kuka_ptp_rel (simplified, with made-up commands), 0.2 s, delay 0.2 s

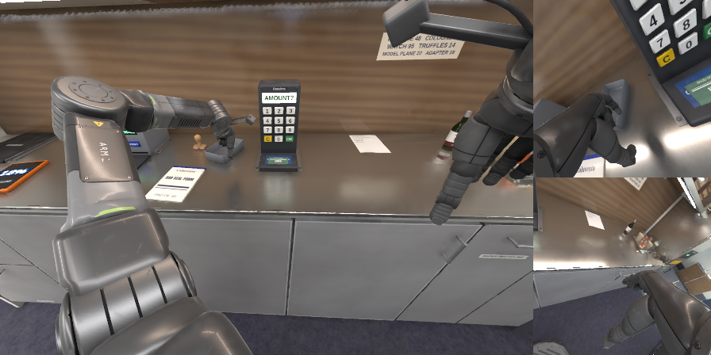R joints 130 10 -80 99 -87 100 -90, 364 58 307, 0 0 -100, 100 0 0, 96, tips 15 -12 123, 21 106 124, 4 106 125, -13 107 122, -28 104 102. L joints -12 113 -10 81 81 -44 61, 429 694 81, 3 5 -100, -60 -79 -6, 42, tips 15 -7 121, 15 -85 121, 6 -43 74, -10 -40 66, -21 -39 59. Torso joints 296. Camera 68 69 472, 53 61 -60, 74 -67 -3

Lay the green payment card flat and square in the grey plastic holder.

R: PTP_REL {A1 -0.02, A2 -0.05, A3 -0.03, A4 0.00, A5 -0.01, A6 -0.01, A7 0.04}
L: PTP_REL {A1 -8.65, A2 4.04, A3 5.94, A4 -1.38, A5 2.02, A6 1.63, A7 2.46}
L: GRIP(37.4)
L: SET_thumb({thumb_x -0.1, thumb_y 1.3, thumb_z -5.2})
L: SET_index({index_x 0.4, index_y -1.9, index_z -3.1})
L: SET_middle({middle_x 0.0, middle_y -1.0, middle_z 2.0})
L: SET_ring({ring_x 0.0, ring_y 0.0, ring_z 2.5})
L: SET_little({little_x 1.0, little_y 0.0, little_z 2.0})
